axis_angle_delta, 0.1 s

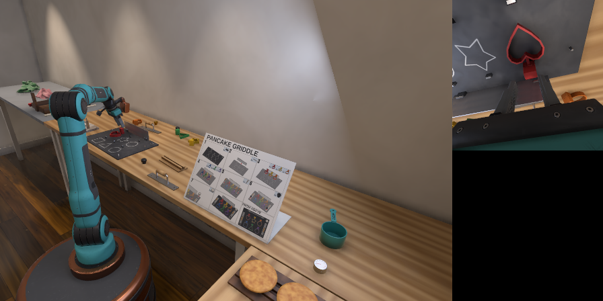R 567 428 73, 31 -4 -95, 10 99 0, 40. Base. Camera -375 -1085 695, 74 52 -43, 58 -81 3

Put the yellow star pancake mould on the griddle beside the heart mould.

position: 1.4 -4.6 3.7; rotation: -0.04 -0.29 -0.96 6.8
base: 0.0 0.0 0.0
